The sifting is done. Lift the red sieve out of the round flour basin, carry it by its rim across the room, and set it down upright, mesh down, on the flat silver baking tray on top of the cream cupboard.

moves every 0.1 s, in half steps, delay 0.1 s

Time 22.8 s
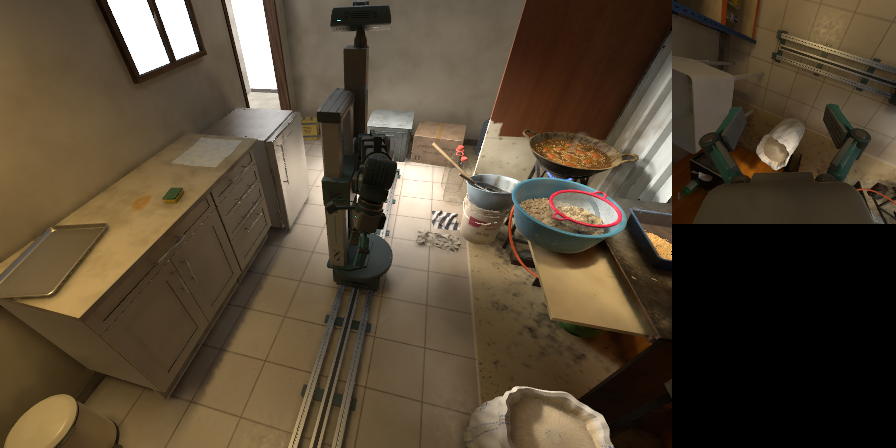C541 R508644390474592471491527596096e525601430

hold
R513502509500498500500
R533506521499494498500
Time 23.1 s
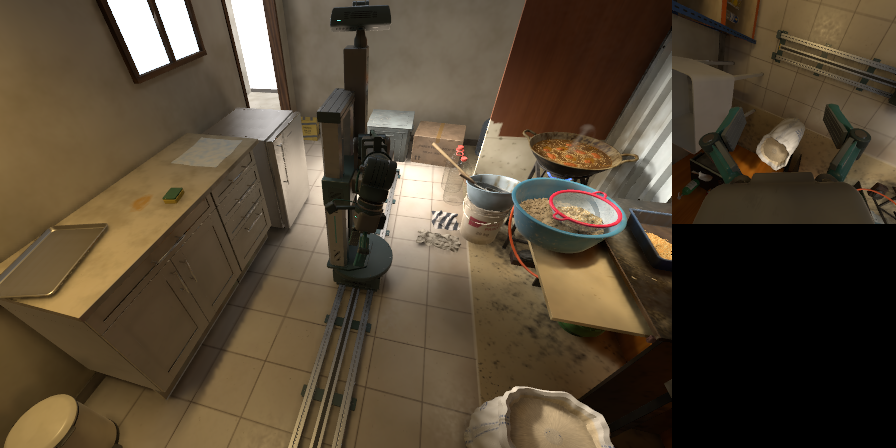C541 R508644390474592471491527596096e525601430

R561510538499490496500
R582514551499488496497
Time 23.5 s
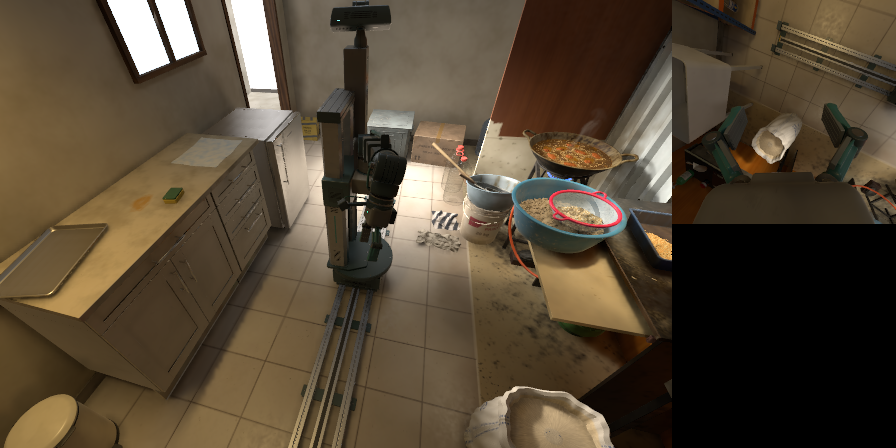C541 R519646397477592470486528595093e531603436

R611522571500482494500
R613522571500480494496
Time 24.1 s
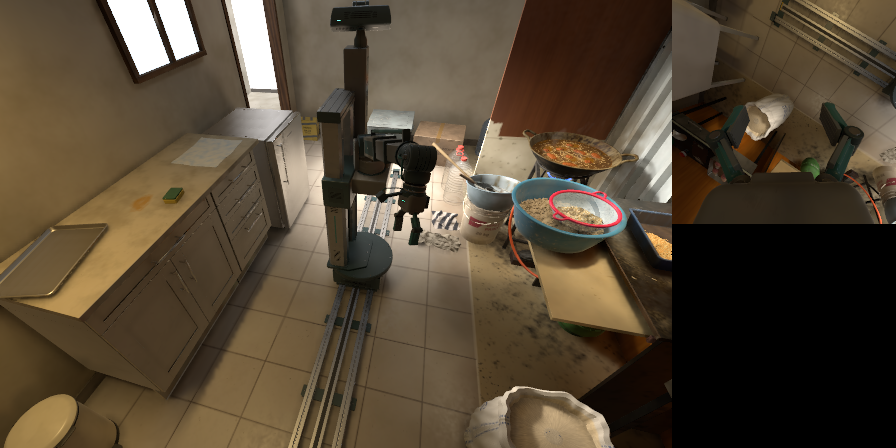C541 R548651415487593466472530591089e551608455

R613522573500482494500
R613522573500482494500
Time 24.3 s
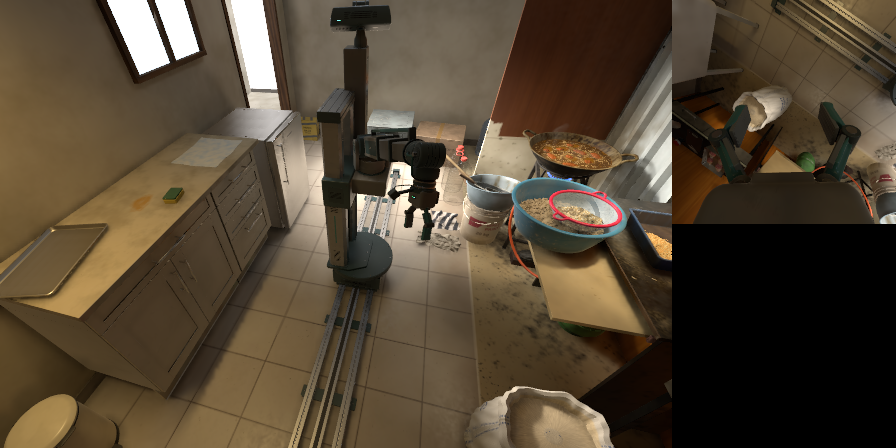C541 R558653421491593465468530590086e558610462

R613522571500482494500
R613520573500480492496
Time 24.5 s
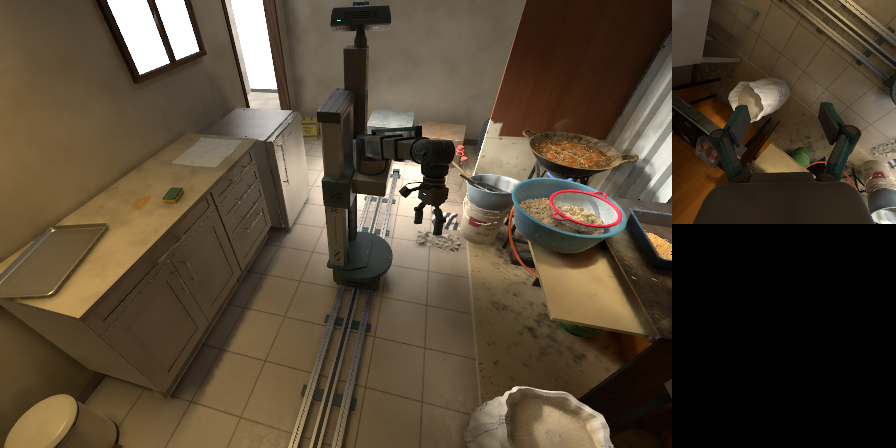C541 R568655427494593465464531588086e565612468

R613520573500480492500
R615520572498482492500
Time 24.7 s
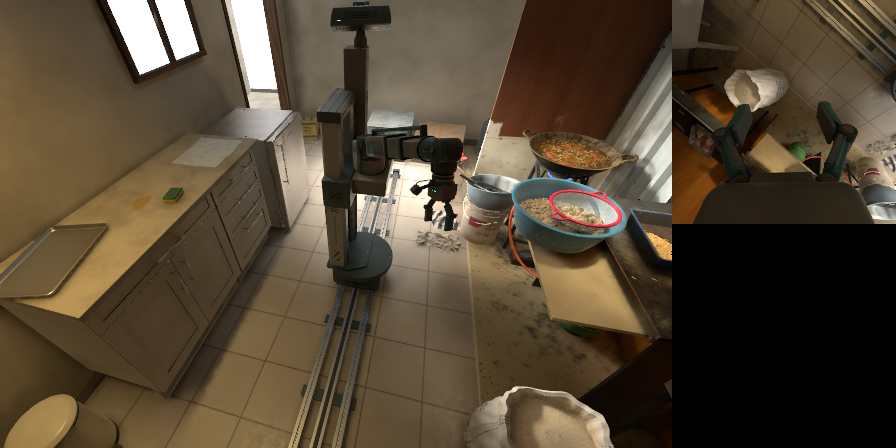C541 R578657434498593464459532586082e571614474

R615522570498482494500
R615522570500482494497
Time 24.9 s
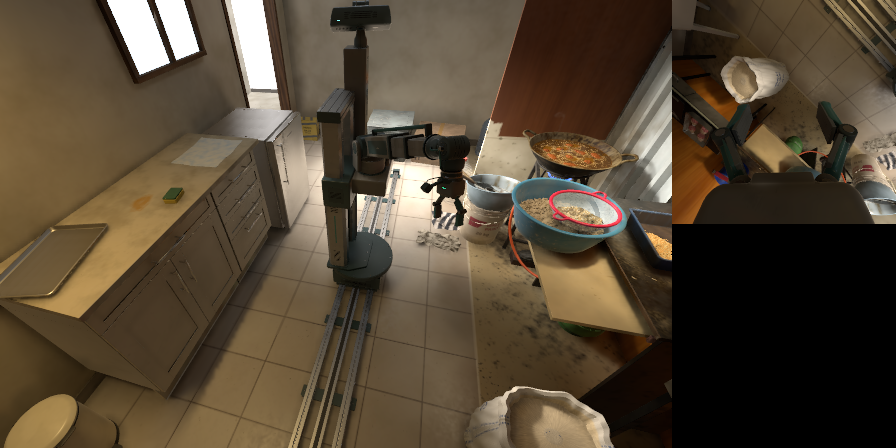C541 R588659440502593464455533583082e577616480

R613520573500482494500
R613520573500482492500
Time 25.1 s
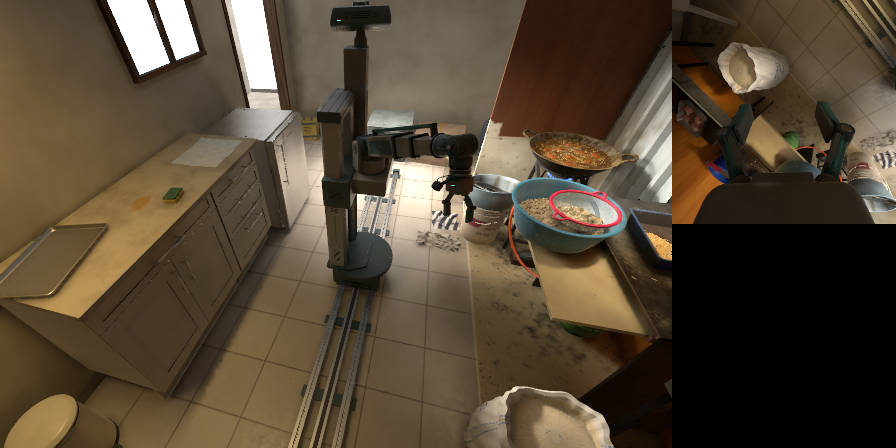C541 R598661446505593464452534581079e584618486

R613520573500480492500
R613522573500480494496
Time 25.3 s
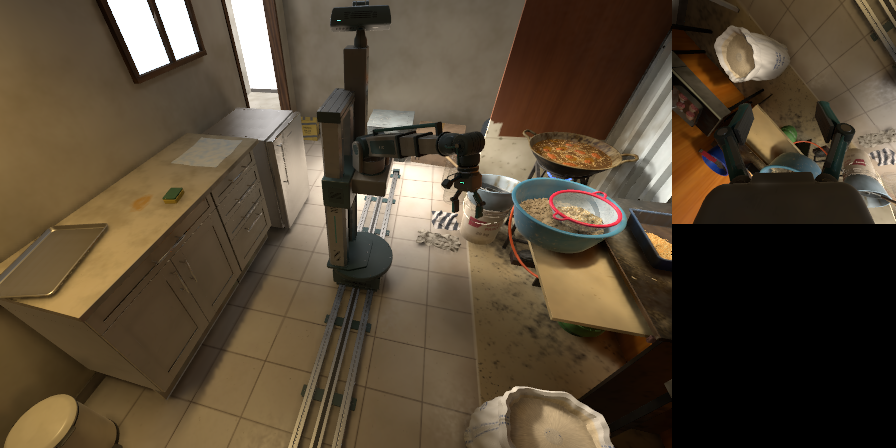C541 R607662452509593464448536578079e591619492

R615522572500480494500
R615522572500482494500
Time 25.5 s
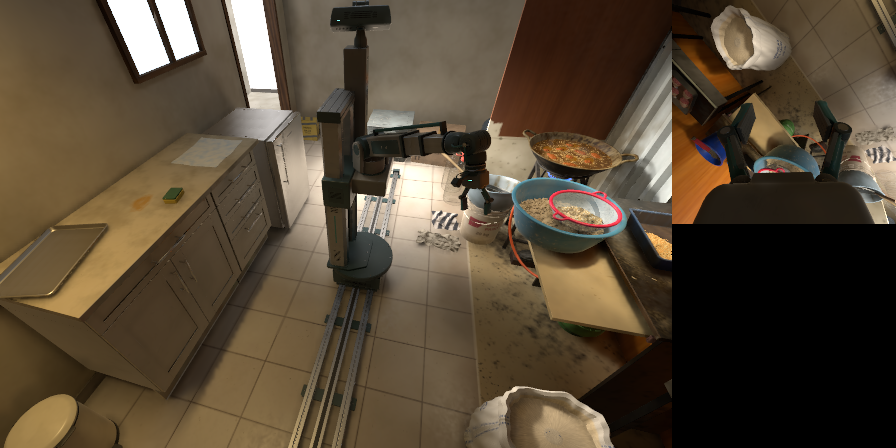C541 R617664458513593464444536574075e597621497

R613520573500482492500
R613520573500482492497
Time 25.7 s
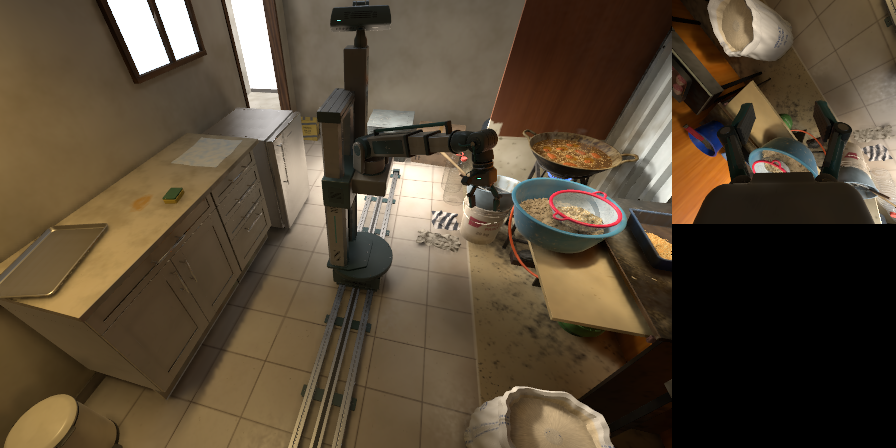C541 R627666465516592465441538571075e604623502

R613520573500482492500
R613520573500480494500
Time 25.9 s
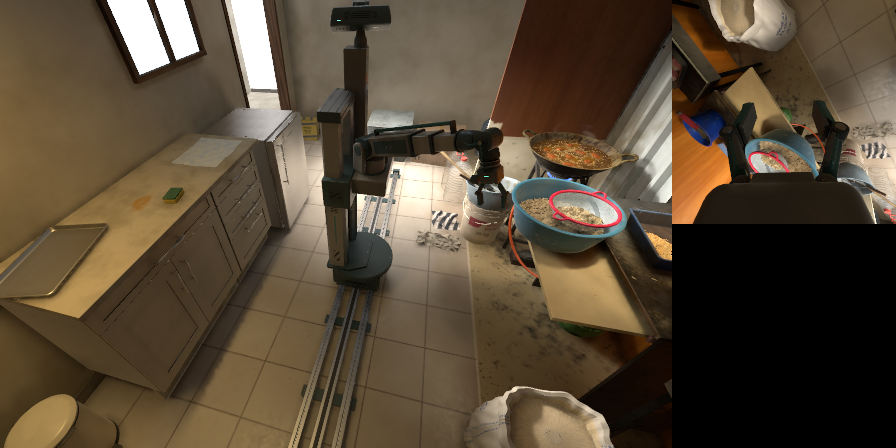C541 R637668471520592466438539568072e610625507

R613520573500482494500
R613522573500482494496
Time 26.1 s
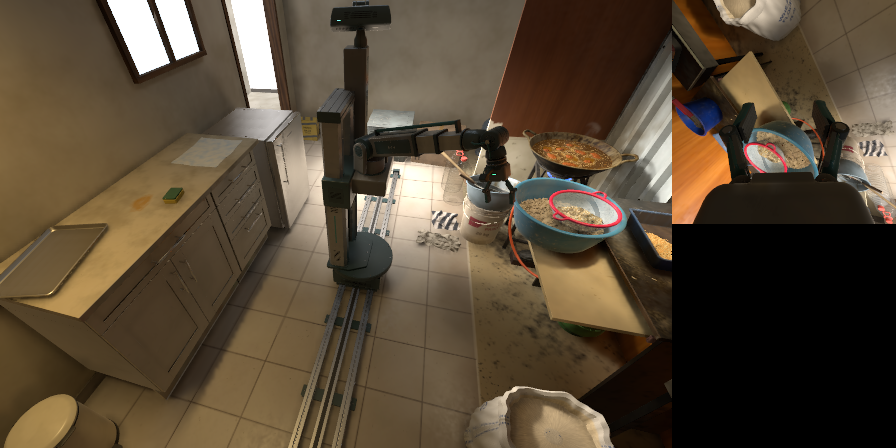C541 R647670477524591467435540564072e617626512

R613522573500482492500
R613520573500480492500
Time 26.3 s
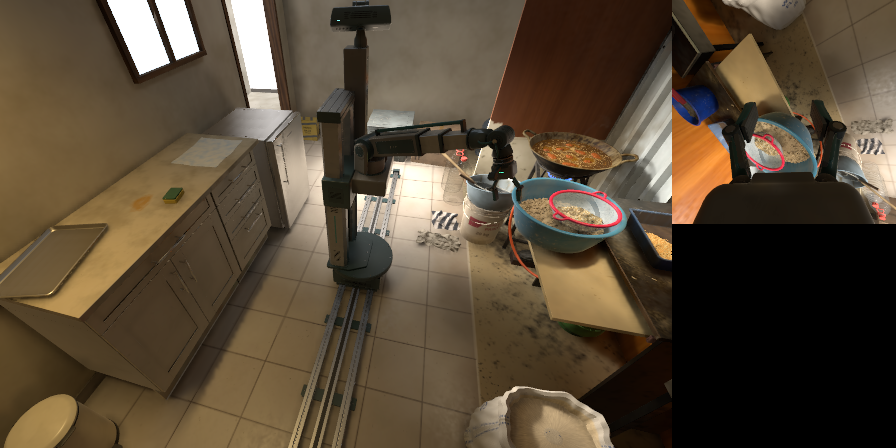C541 R657672483527591468432541561068e623628517

R613520573500480492500
R613520573500480494497
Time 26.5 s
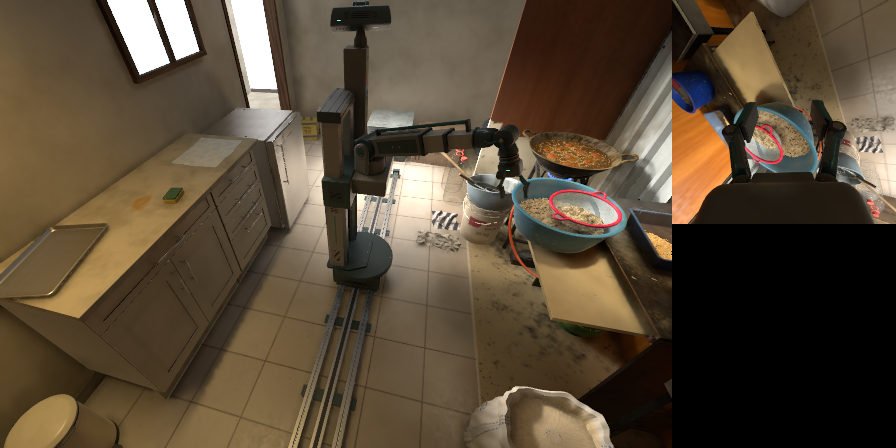C541 R667673489531590469430543557068e630630521

R613522573500482494500
R613520573498482494500
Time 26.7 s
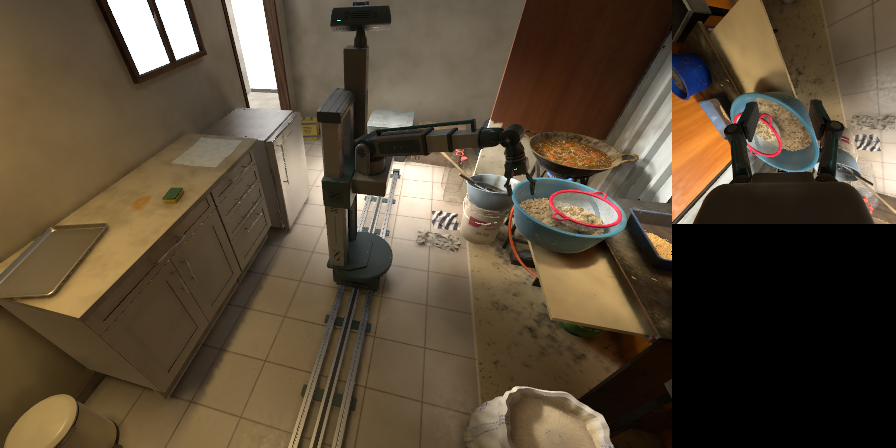C541 R677675496534589471427545552065e637632526

R613520573498482492500
R613520573500482492496
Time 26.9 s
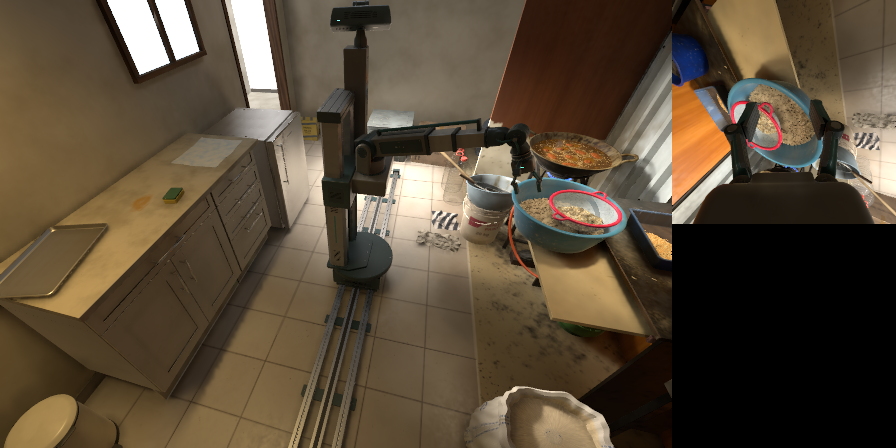C541 R687677502537589472426546548065e644633530

R613520573500482492500
R613522571500480494500
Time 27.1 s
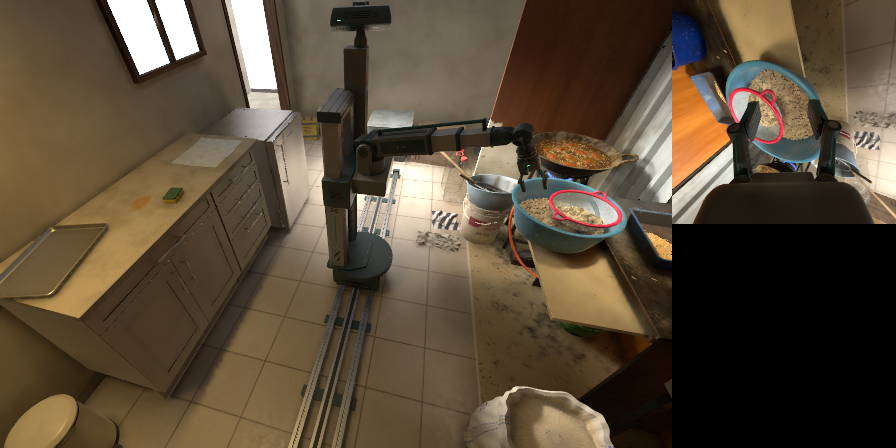C541 R697679508540588474424548544061e651635534

R614528568500480494500
R615532566500480494497
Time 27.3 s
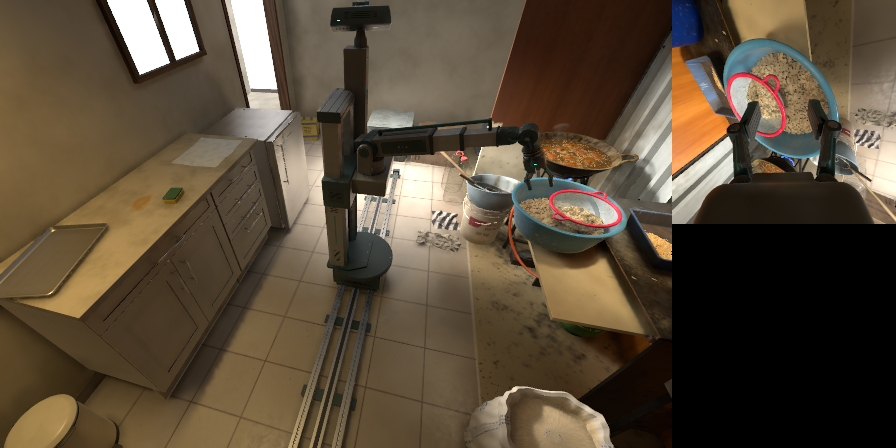C541 R706681514543587476422549540061e659637538

R609540557500486494500
R599546546499490496500
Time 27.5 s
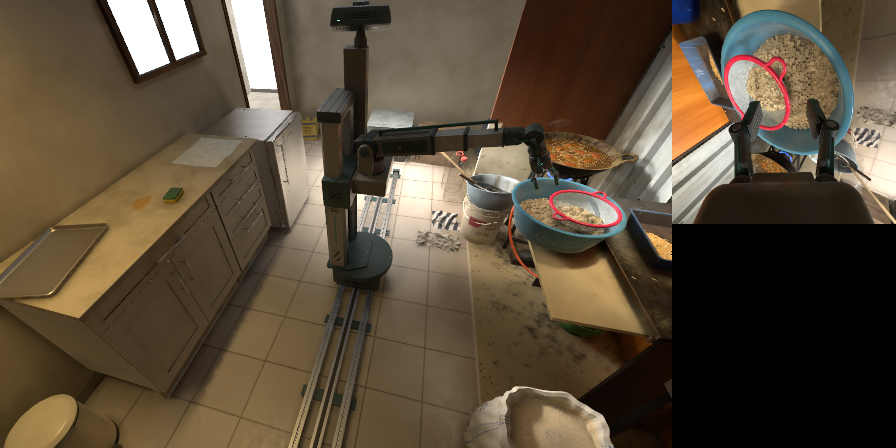C541 R716684520546586479421551535058e666640542

R579548529
R558548514
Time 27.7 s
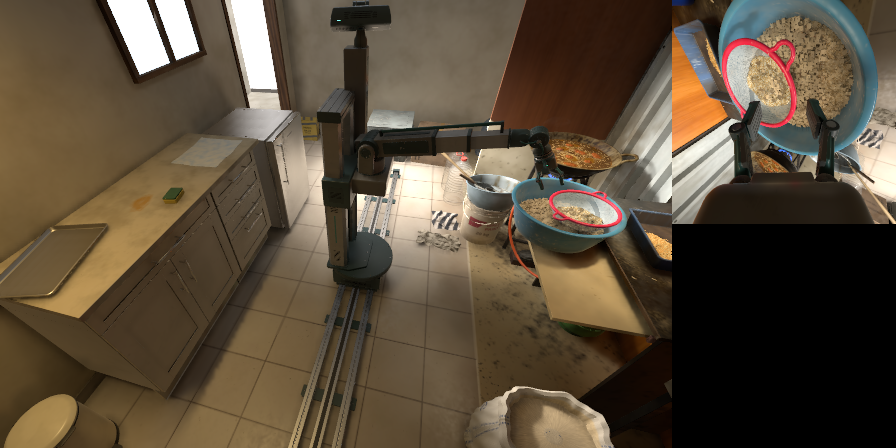C541 R725688524547586480421551533058e674643544

R537538504
R516522499502500499497
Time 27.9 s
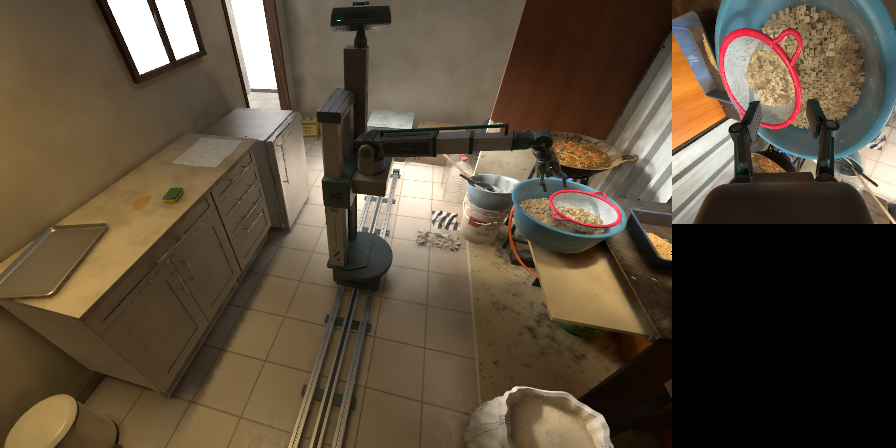C541 R730692525547586480421552533058e679647546

R506506500502500499497
hold
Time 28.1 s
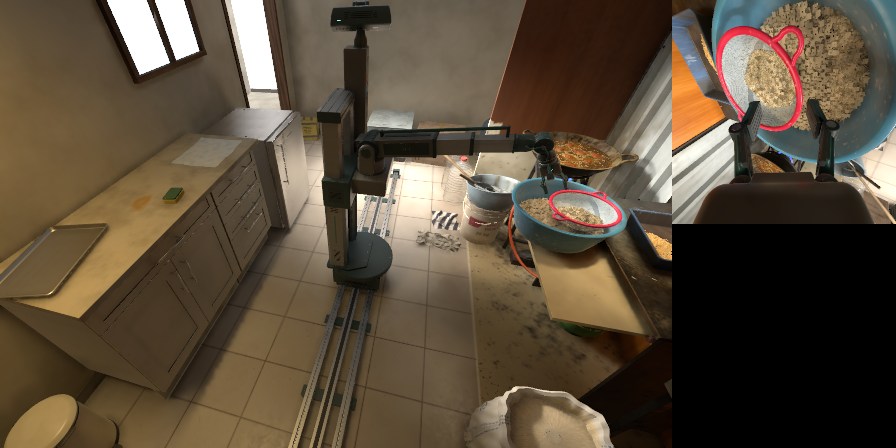C541 R731694525548586480421552533058e681649545

R500500500500500500500
hold
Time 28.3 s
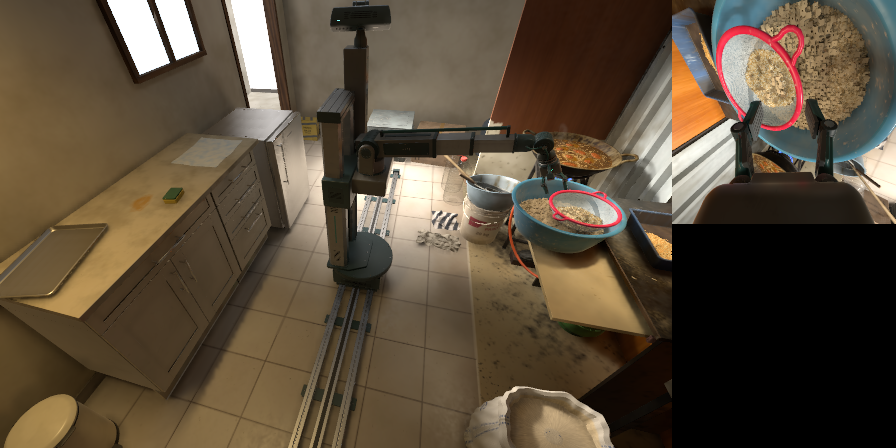C541 R731694525548586481421551533055e682649545

hold
hold
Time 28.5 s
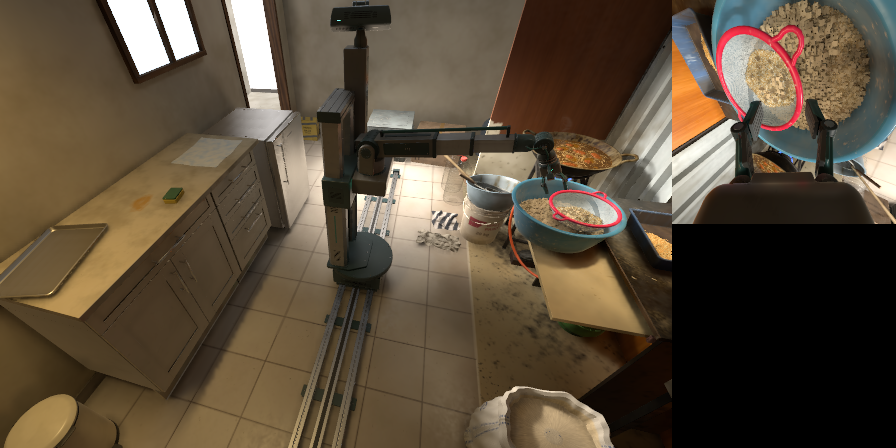C541 R731694525548586480421552533055e682649545

hold
hold
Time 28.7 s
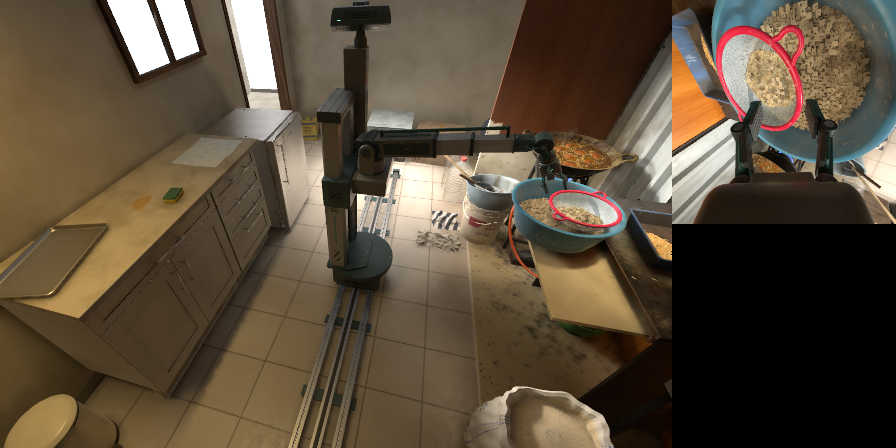C541 R731694525548586480421552533055e682649545

hold
hold
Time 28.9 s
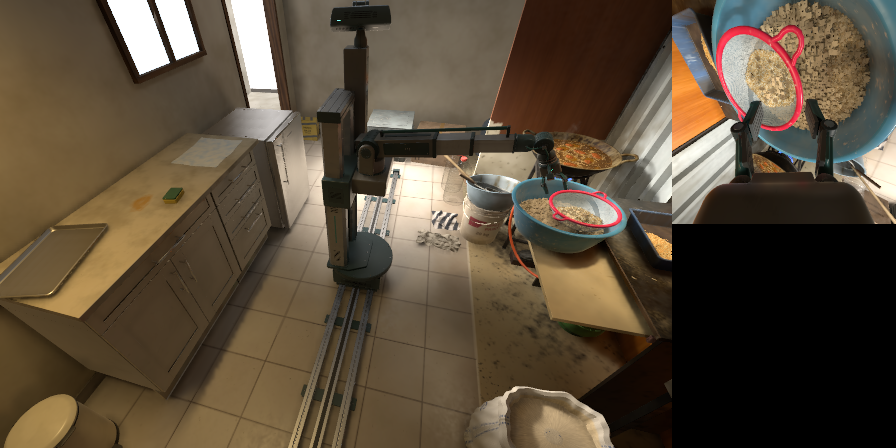C541 R731694525548586480421552533055e682649545

hold
R501504502
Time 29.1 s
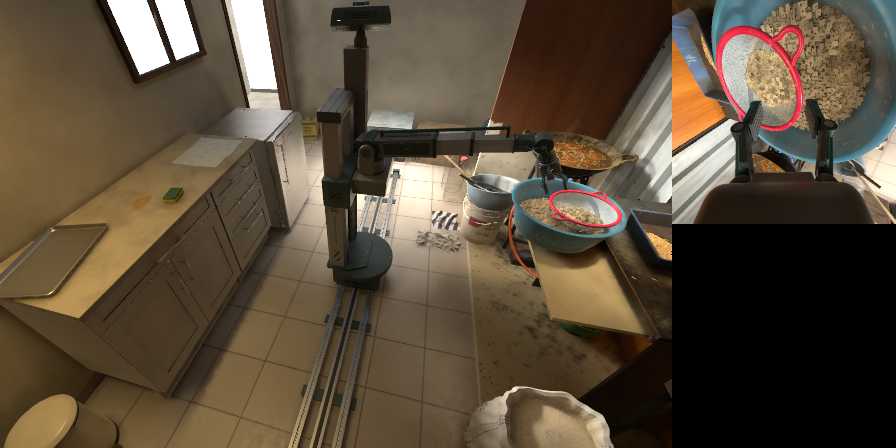C541 R731694525548586480421552533055e682649545

R507520510
R517542522
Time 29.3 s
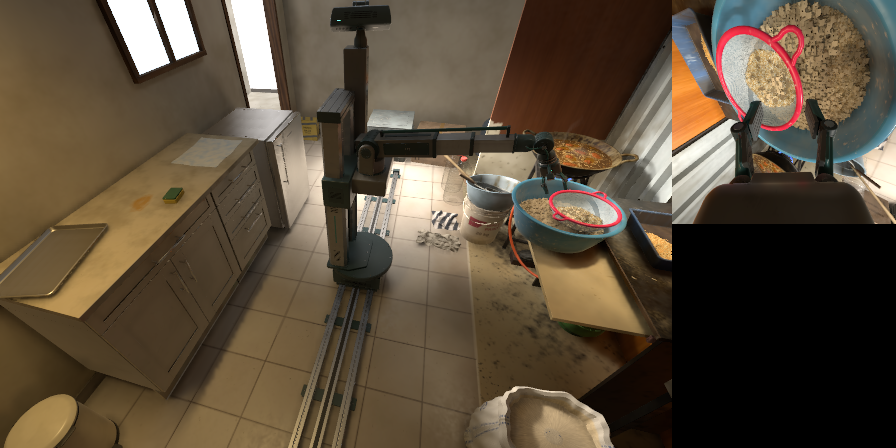C541 R731694525548586480421552533055e682649545

R525568536
R530584543
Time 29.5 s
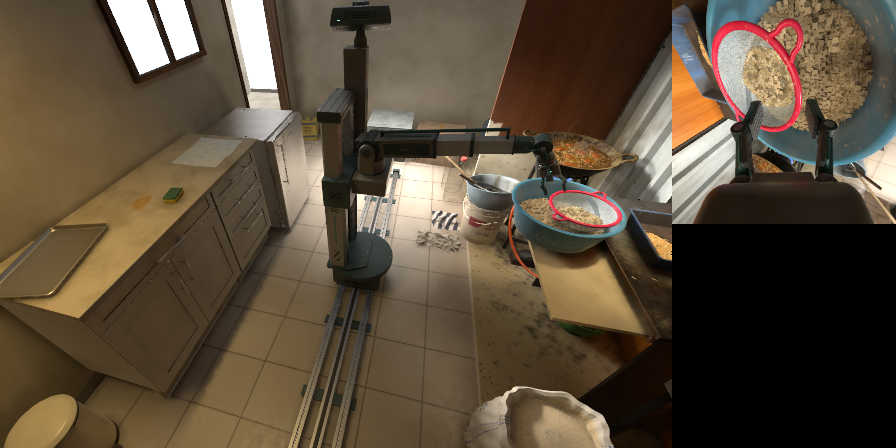C541 R733698527548586480421551533055e682651546

R533590540
R536592529
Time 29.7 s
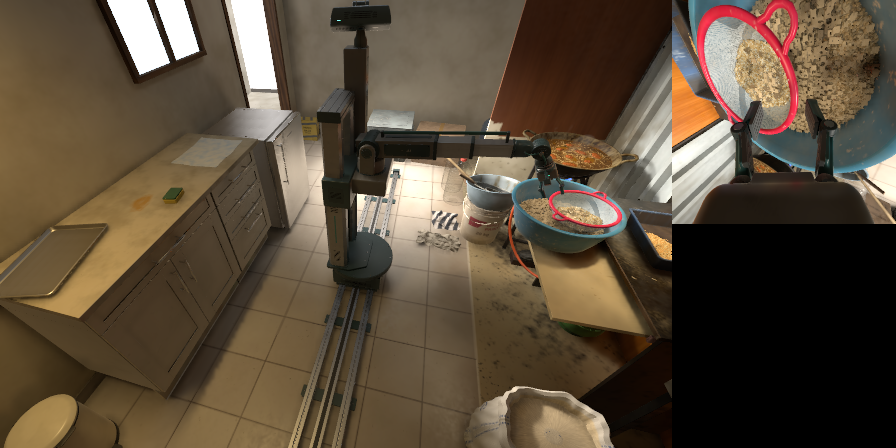C541 R736705531548586480421551533055e685657550

R537584514
R537572499
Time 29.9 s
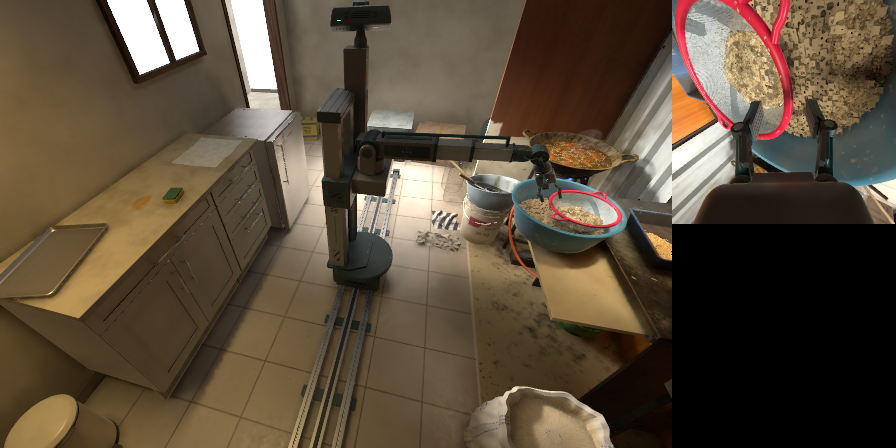C541 R739713533548586480421552533055e687664552

R531556493
R522544491
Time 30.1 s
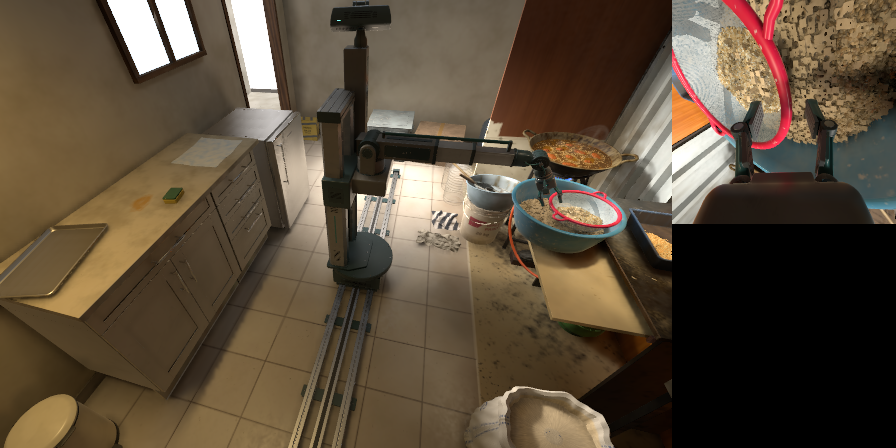C541 R742719533548586480421552533055e691670552

R513526494
hold
